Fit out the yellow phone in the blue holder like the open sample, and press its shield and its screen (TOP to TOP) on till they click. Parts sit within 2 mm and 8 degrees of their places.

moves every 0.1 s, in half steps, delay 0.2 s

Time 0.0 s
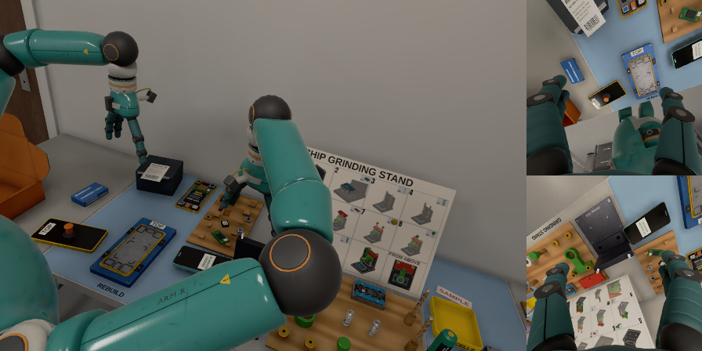C533 R514617387500600501428500569126t500425646i512574647m488574647e523573314 L431614436501600500573500431126t500575645i512426647m488426647e359572447

hold
B501499504
B502495513
B504489526
B507484540
B510480551
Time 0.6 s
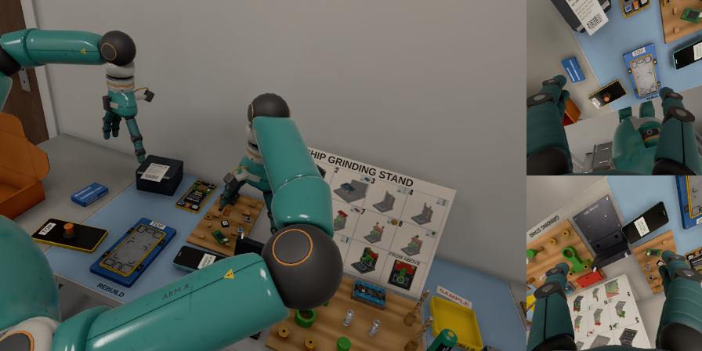C533 R513617389500600501426500567126t500425646i512574647m488574647e524573316 L429614437501600500574499433126t500575645i512426647m488426647e358572446

B511477560
B512475567
B513473571
B514472574
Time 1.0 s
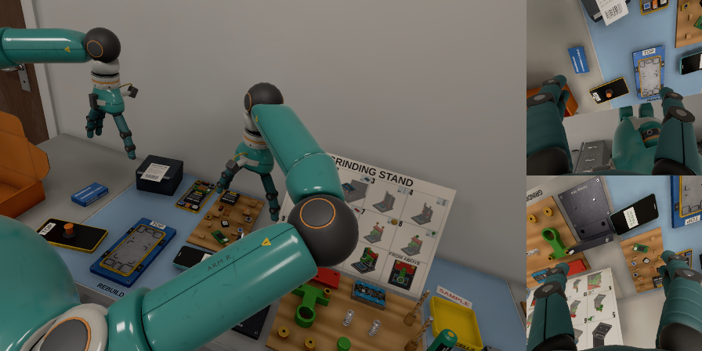C533 R510618405500600501416500554126t500425646i512574647m488574647e532573333 L420614438501600500584499446126t500575645i512426647m488426647e348572437

B515472574
B514473571
B512475566
B510478558
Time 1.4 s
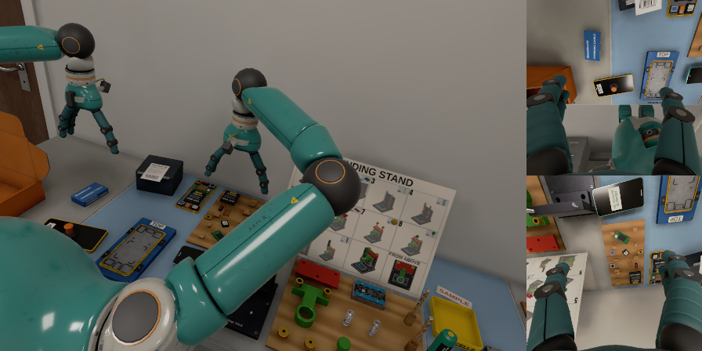C533 R502617425500600501406500534126t500425646i512574647m488574647e539573359 L406614437501600500594499467126t500575645i512426647m488426647e337572420

B509482549
B507486538
B504491525
B502495512
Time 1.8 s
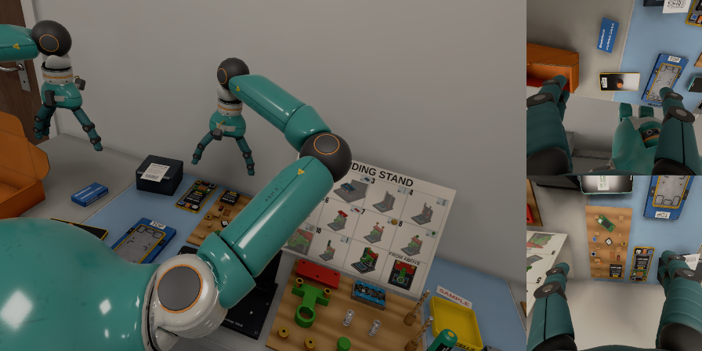C533 R492617439500600501401500517126t500425646i512574647m488574647e540573382 L396614435501600500599499483126t500575645i512426647m488426647e330572405

hold
hold
hold
hold
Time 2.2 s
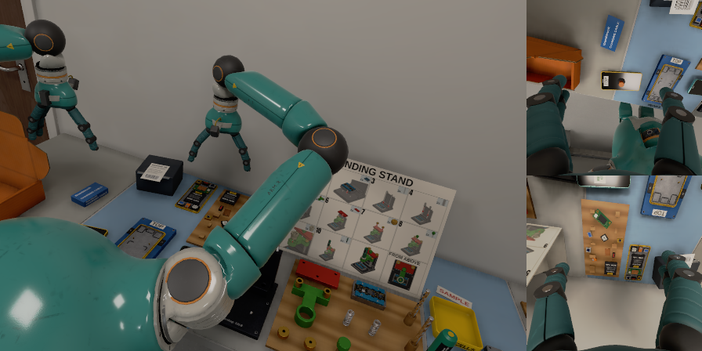C533 R490617442500600501401500514126t500425646i512574647m488574647e540573388 L394614434501600500599499486126t500575645i512426647m488426647e329572401

hold
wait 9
R503504501500492500500t500506500i500494500m500494500
R505510501500482500500t500512500i500488500m500488500
R511516503500468500500
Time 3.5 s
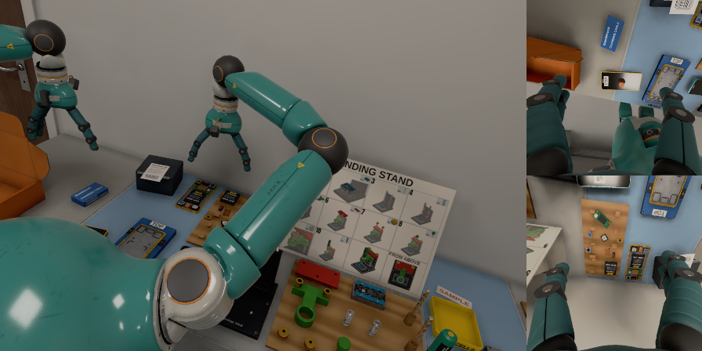C533 R490618442500600501401500513126t500425646i512574647m488574647e540573388 L394614434501600500599500486126t500575645i512426647m488426647e329572401

R514522504500454500500t500510499i500490499m500490499
R519530505500440500500t500507500i500489500m500489500
R522534506498428501500t500506500i500489500m500489500
R524536505498422501500t500505500i500488500m500488500
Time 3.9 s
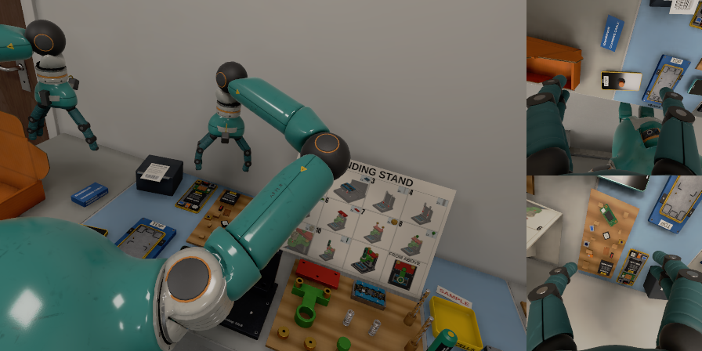C533 R493622442500600501401500484104t500439646i512560647m488560647e542576388 L394614434501600500599499486126t500575645i512426647m488426647e329572401

R525538507500420500500t500506500i500489499m500489499e518520495
R525540507500420500500t500507500i500488494m500488494
R524538505500420500500t500508500i500488489m500488489
R525538507500420500500t500509499i500487485m500487485
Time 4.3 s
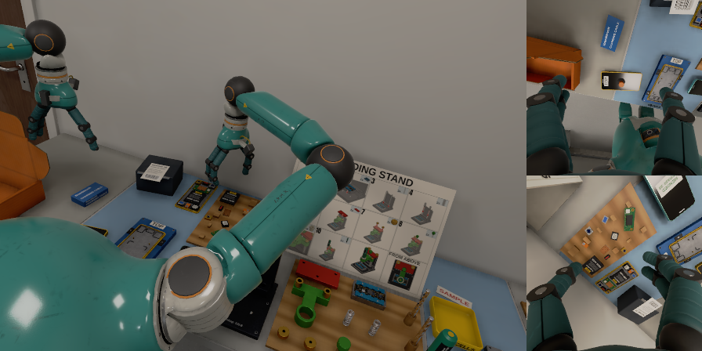C533 R498630444500600500427500432084t500445646i512546646m488546646e545582388 L394614434501600500599499486126t500575645i512426647m488426647e329572401

R525538507500422500500t500509496i500489489m500489489
R525538507501422502500t500509492i500490494m500490494
R525538507500420500500t500509489i500490498m500490498
R524540505500420500500t500512487i500488499m500488499e510516497
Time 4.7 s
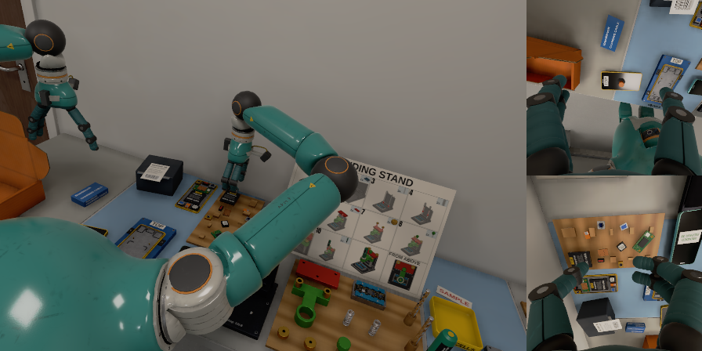C533 R503638445500600500479500402057t500456644i512530632m488530632e549587388 L394614434501600500599499486126t500575645i512426647m488426647e329572401

R524540505500420500500t500511491i500494500m500494500
R524542505500420500500t500509495i500495500m500495500
R525542507501420502500t500506498m500497500
R525544507503422501500t500505500i500498500
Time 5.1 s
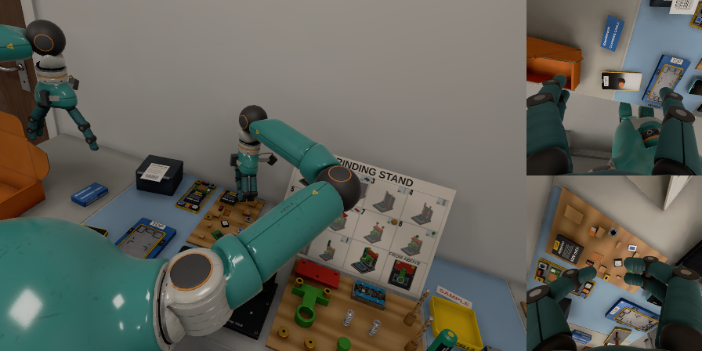C533 R509647446500600500539499408033t500470630i512520631m488520631e552592387 L394614434501600500599499486126t500575645i512426647m488426647e329573401

R522546506503424501500t500508500
R519542505500434500500i500499500
R516538504500446500500t500505500e505512497
R511532503500462500500t500501499i500498499m500498499e503508498
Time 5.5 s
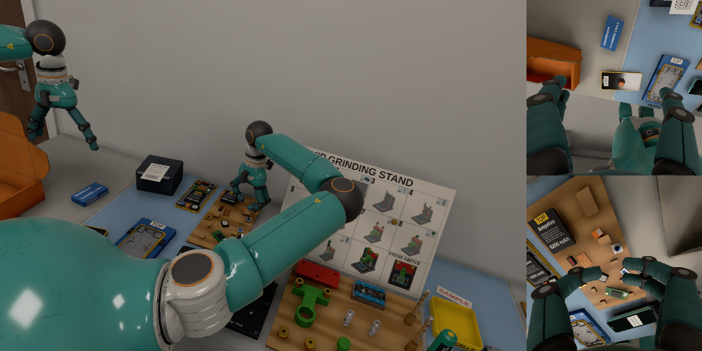C533 R514657447500600500583500444024t500477630i512518631m488517631e554598385 L394614434501600500599499486126t500575645i512426647m488426647e329573401

R507522500500478500500t500505497i500494498m500495498e503508498
R503512501500490500500t500501499i500498499m500499499e502504499
Rt500501501i500501501m500502501
Ri500503501
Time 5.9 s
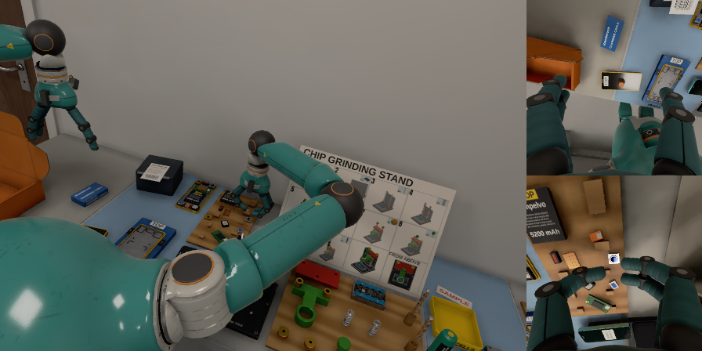C533 R516663448500600500594500466016t500482628i512515630m488515629e555600385 L394614434501600500599499486126t500575645i512426647m488426647e329572401

R500500500500500500500
hold
R500502500
R500514500
R501526502
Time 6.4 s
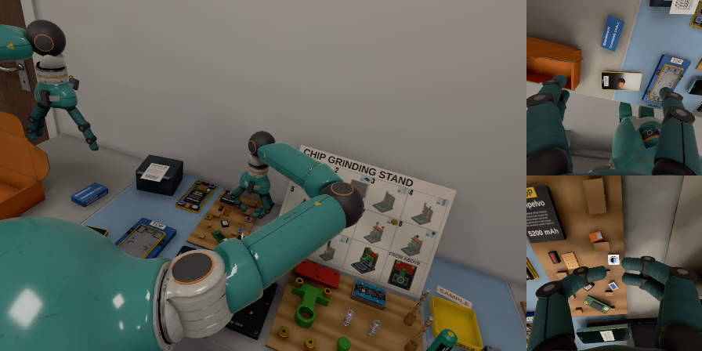C533 R516664448500600500594500467019t500482630i512517631m488517631e555600385 L394614434501600500599500486126t500575645i512426647m488426647e329572401

R503530501
R502528499
R499520498
R500510500
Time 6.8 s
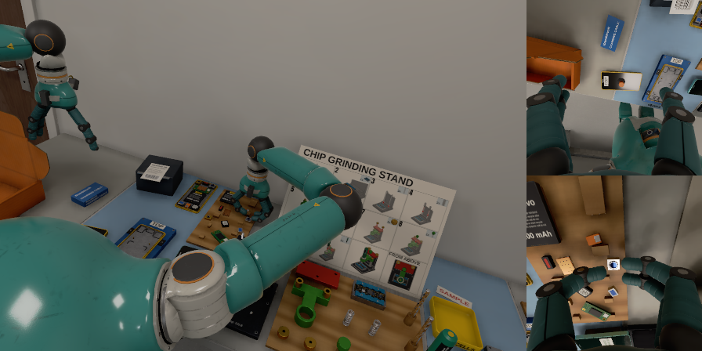C533 R517668448500600500594500467019t500482630i512517631m488517631e555602386 L394614434501600500599500486126t500575645i512426647m488426647e329572401

R500504500
R500502500
Rt500505500i500496500m500496500
Rt500506500i500495500m500495500
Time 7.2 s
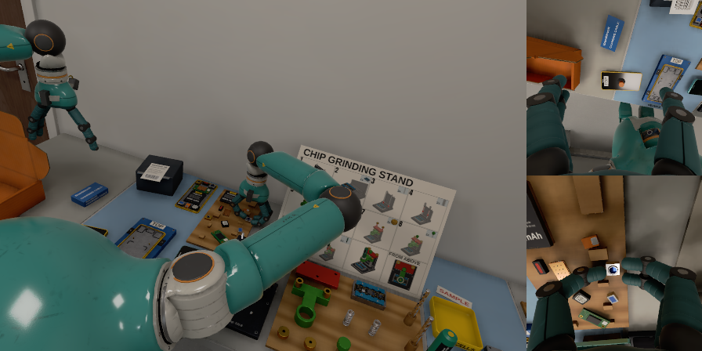C533 R517671448500600500594500467019t500482630i512517631m488517631e556604386 L394614434501600500599500486126t500575645i512426647m488426647e329572401

Ri500495500m500495500
Rt500499500i500499500m500498500
Rt500501499i500498499m500499499
Rt500502497i500497498m500498498
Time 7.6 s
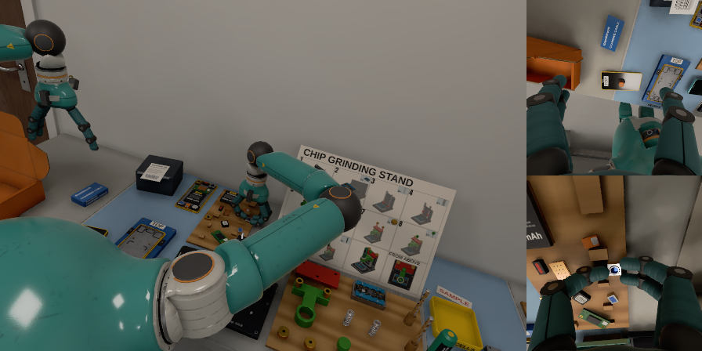C533 R517671448500600500594500467013t500485630i512514631m488515631e556604386 L394614434501600500599500486126t500575645i512426647m488426647e329572401

Rt500503498
Rt500504498m500497499
hold
Rt500505498i500496499
Ri500496498m500496498
R500500500
R500492500
R500480500
R496466498
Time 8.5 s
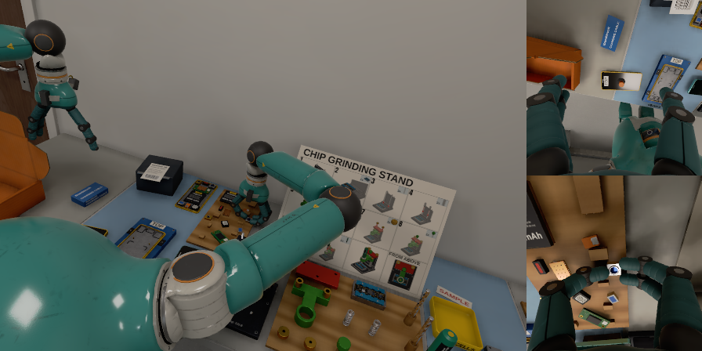C533 R517671448500600500594500467012t500485630i512514631m488514631e556604386 L394614434501600500599500486126t500575645i512426647m488426647e329572401

R487456494
R462456482
R436462469
R411474457500498500500e483480514
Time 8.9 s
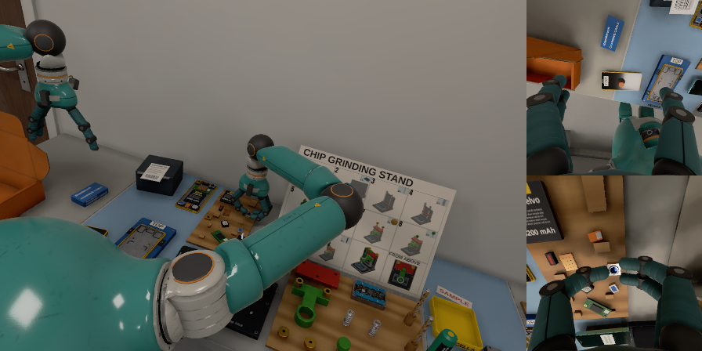C533 R515664447500600500594500467012t500485630i512514631m488514631e555601385 L394614434501600500599500486126t500575645i512426647m488426647e329572401

R392484449e473480525
R385492444
R382498443
R383506445
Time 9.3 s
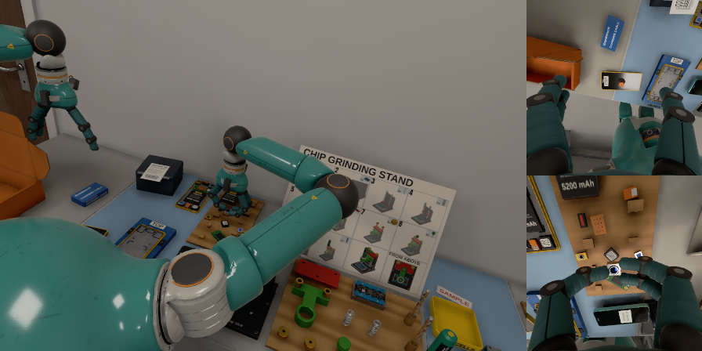C533 R497658439500600501595500468012t500485630i512514631m488514631e552597389 L394614434500600500599500486126t500575645i512426647m488426647e329572401

R386512445
R395516449500498500500
R411522457e436500541
R438524468498500501500
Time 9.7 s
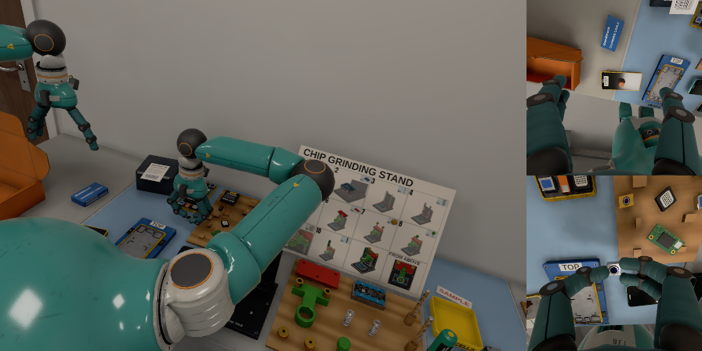C533 R471659427500600501595500468012t500485630i512514631m488514631e540597399 L394614434500600500599500486126t500575645i512426647m488426647e329572401

R464520481
R484512493
R495504499
hold
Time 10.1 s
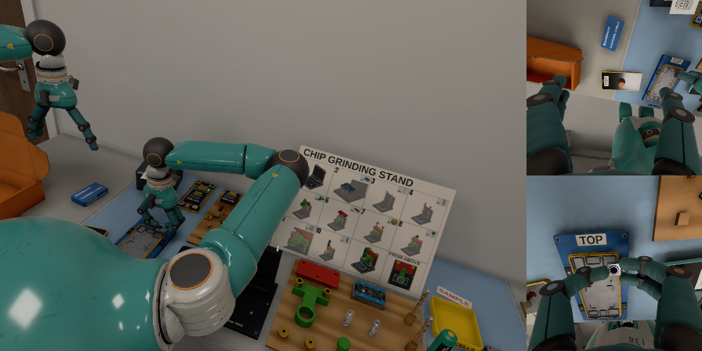C533 R456664419501600500595500468012t500485630i512514631m488514631e528597406 L394614434501600500599500486126t500575645i512426647m488426647e329572401

hold
R499506505501498502500
R497514506501496502500
R498516504
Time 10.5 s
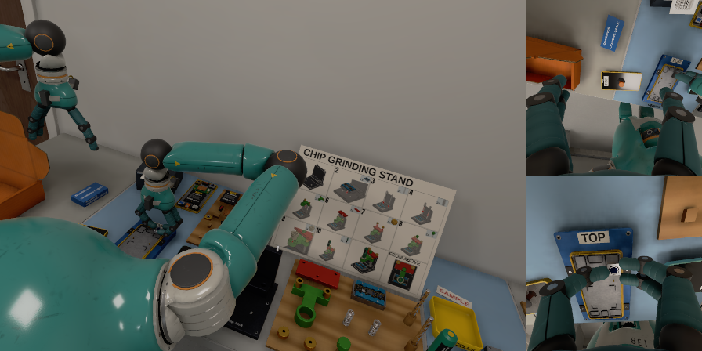C533 R455665419500600500595500468012t500485630i512514631m488514631e528598406 L394614434501600500599500486126t500575645i512426647m488426647e329572401

R499514503t500504498i500497499m500497499
R500510500i500498500m500498500
R500506500t500502502i500497502m500497502
R500504500i500497502
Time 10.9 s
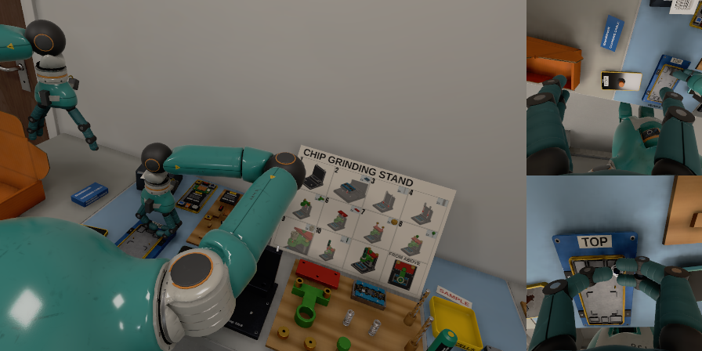C533 R455668420500600501595501470003t500490627i512510629m488510628e528600407 L394614434501600500599500486126t500575645i512426647m488426647e329572401

Rt500502502i500497501m500498502
R500500500t500503501i500496500m500498502
Rt500499500i500499499m500501501
Rt500501499i500498499m500499500
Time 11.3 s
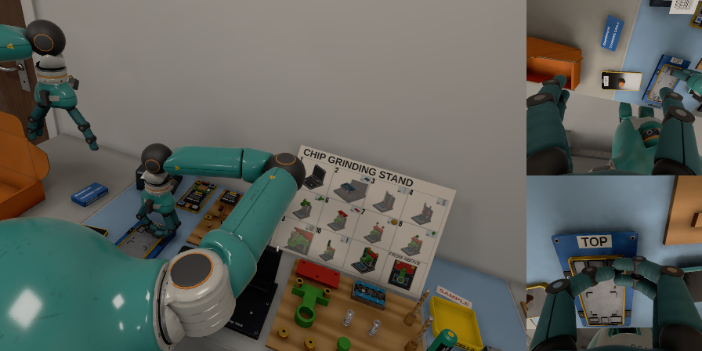C533 R455668420499600501595501470000t500492629i512507631m488506629e528600407 L394614434501600500599500486126t500575645i512426647m488426647e329572401

Rt500503497i500496498m500498499
R500502500t500505497
Rt500503499i500497499
Rt500498500i500503500m500503501
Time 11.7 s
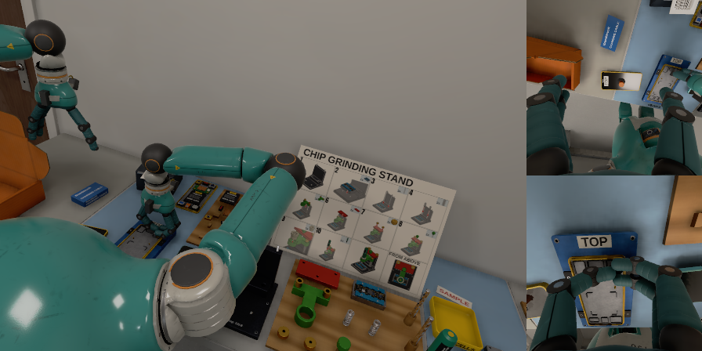C533 R455668420500600501595501470000t500494628i512504629m488505629e528600407 L394614434501600500599500486126t500575645i512426647m488426647e329572401

Rt500491502i500509501m500509502
Rt500488502i500512501m500512502
Ri500511501m500512502
Rm500510503
Rm500508502
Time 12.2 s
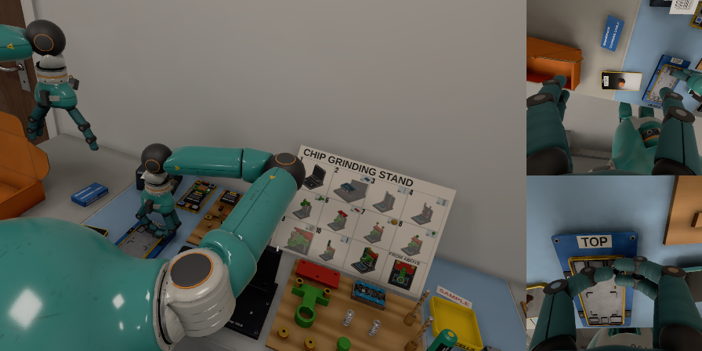C533 R455668420500600501595501470005t500488629i512510630m488509629e528600407 L394614434501600500599499486126t500575645i512426647m488426647e329572401

Ri500501500m500504502
hold
Rm500500501
Rm500498500
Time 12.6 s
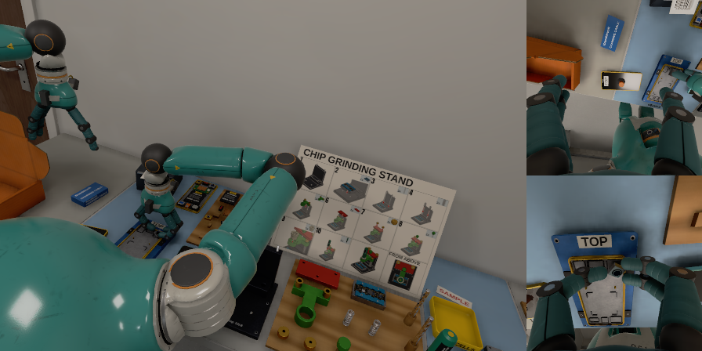C533 R455668420500600501595501470018t500482630i512517630m488518630e528600407 L394614434501600500599500486126t500575645i512426647m488426647e329572401

hold
Rm500498499
R500498500
R500490500
R500480500500502500500
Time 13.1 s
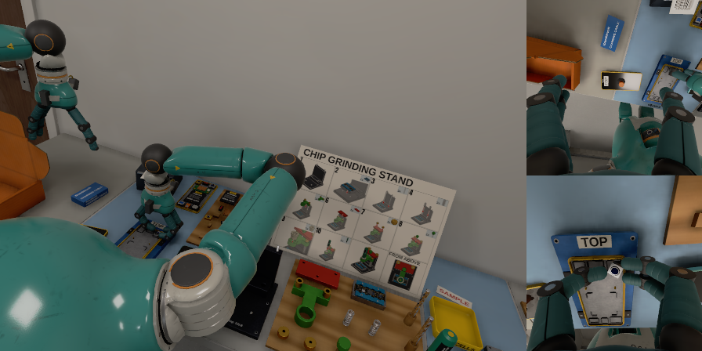C533 R455668420500600501595501470018t500482630i512517630m488517631e528600407 L394614434501600500599500486126t500575645i512426647m488426647e329572401

R500472500500506500500
R500470500502514499500t500499500i500501500
R500476500503532498500
R500484500504552495500
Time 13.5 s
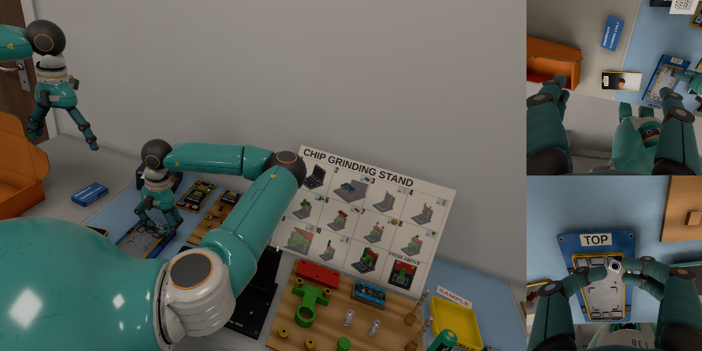C533 R455664420499600501595501468018t500482630i512517630m488517630e528598406 L394614434501600500599500486126t500575645i512426647m488426647e329572401

R499490498506572494500
R499494498507586492500e479474503
R499500498506592490500
R497500499505592488500
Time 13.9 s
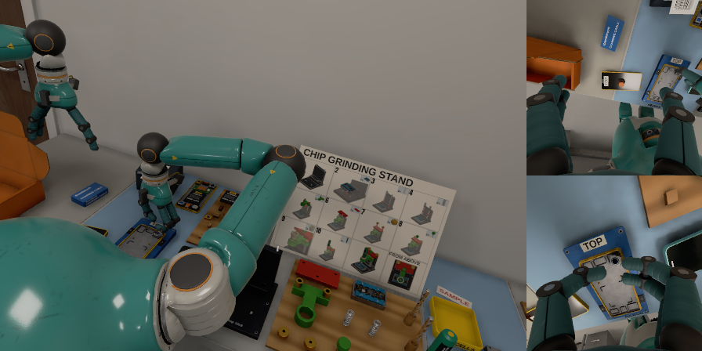C533 R455660420503600504576500435019t500481630i512517630m488517630e526594406 L394614434501600500599500486126t500575645i512426647m488426647e329572401

R496502498503594489500
R499504498502594487500
R499506498499594487500e473488506
R500508500496590489500
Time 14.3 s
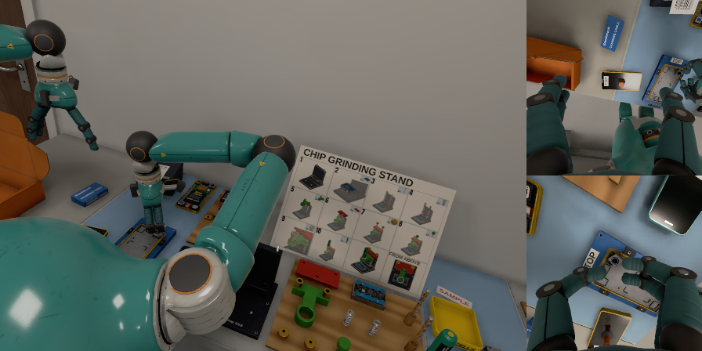C533 R455660420513599502516499401019t500481630i512518630m488517630e519590408 L394614434501600500599500486126t500575645i512426647m488426647e329572401

R498510501495582491500
R500512500496568493500
R500512500497548495500
R500510500498530497500
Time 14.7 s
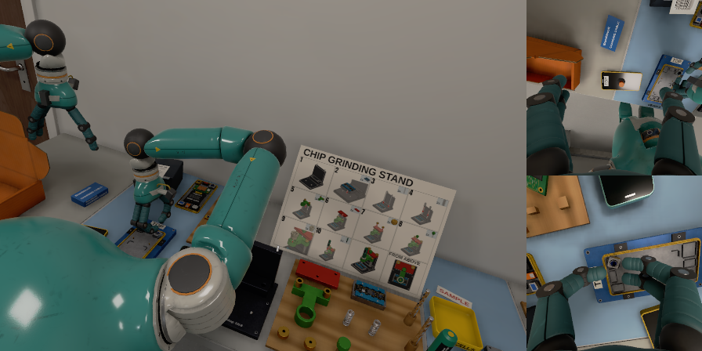C533 R455662419518598488450499413019t500481630i512518630m488517630e515590409 L394614434500600500599500486126t500575645i512426647m488426647e329572401

R500506500
hold
hold
R500508500499498498500
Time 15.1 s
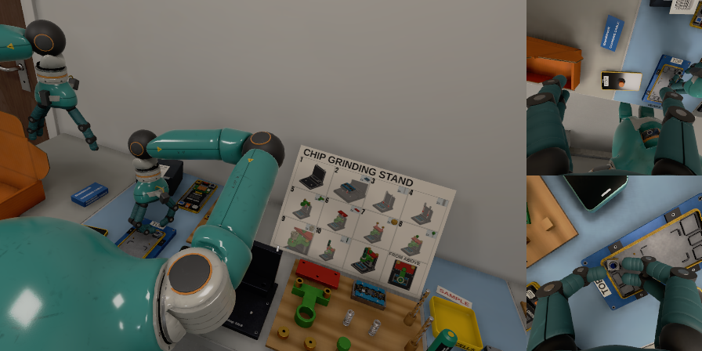C533 R455664419517597482430499429019t500481630i512518630m488517630e514591410 L394614434501600500599500486126t500575645i512426647m488426647e329572401

R502518499498496497500
R502520499
R500516500
R499510498
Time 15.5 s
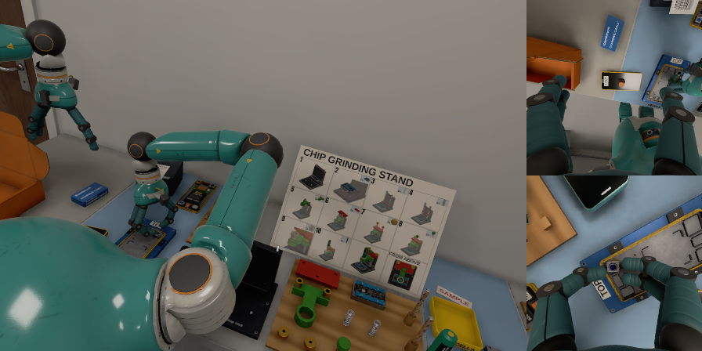C533 R455666419518597481431499428019t500481630i512518630m488517630e513592410 L394614434501600500599500486126t500575645i512426647m488426647e329572401

R499508498
hold
hold
Rt500505500i500496500m500496500
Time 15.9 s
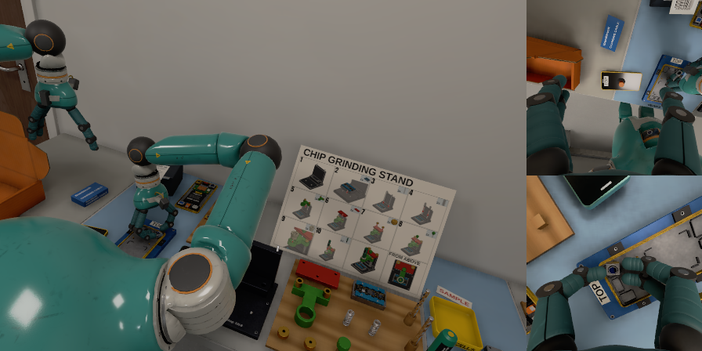C533 R455668419519596481431499427019t500481630i512518630m488517630e513593411 L394614434501600500599500486126t500575645i512426647m488426647e329572401

Ri500495500m500495500
Rt500505500
Rt500504500i500495500m500495500
Rt500500499i500499500m500499500
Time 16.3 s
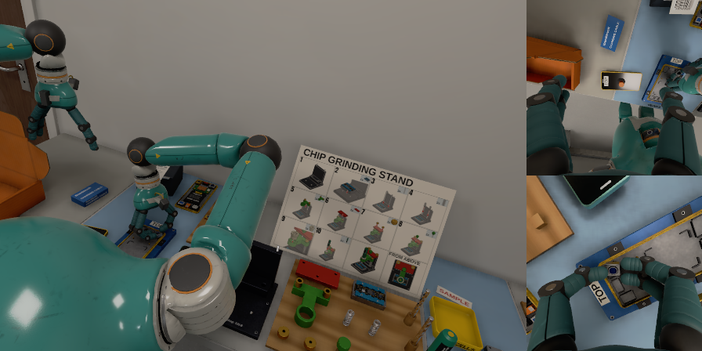C533 R455668419519596481431499427014t500484630i512515631m488515630e513593411 L394614434501600500599500486126t500575645i512426647m488426647e329572401

Rt500502497i500498498m500498498
Rt500504496i500497497m500496497
Ri500497498
Rt500505497i500496498
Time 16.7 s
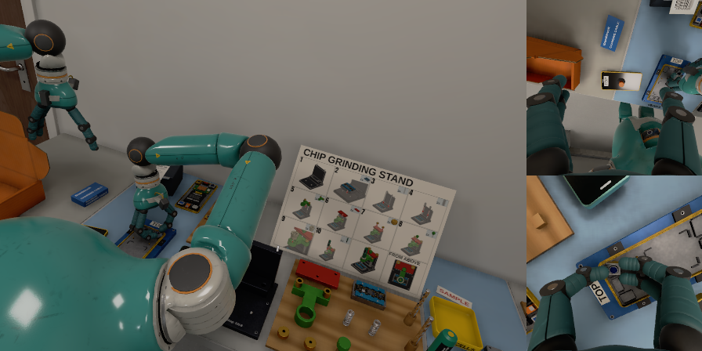C533 R455668419519596482431499427012t500484630i512513631m488513631e513593411 L394614434501600500599500486126t500575645i512426647m488426647e329572401

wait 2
R500492500
R500484500
R500478500501498502500
R500476500501496502500
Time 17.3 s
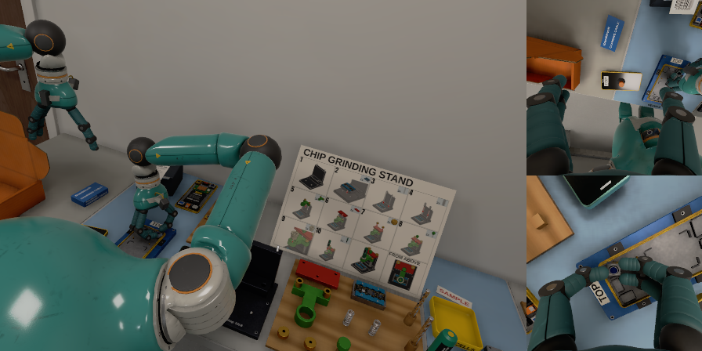C533 R455668419519596481431499427012t500484629i512514630m488514630e513593411 L394614434501600500599500486126t500575645i512426647m488426647e329572401

R501482502505488504500
R501490502508480509500
R501496502511470515500
R501500502514462520500
